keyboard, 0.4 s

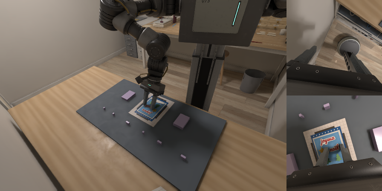R -10 485 517, -24 93 -26, -73 0 68, 37. L 666 240 440, 0 100 0, -92 0 40, 110. Camera 516, -5 64 77, 100 8 0

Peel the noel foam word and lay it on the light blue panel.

R> r5 s1
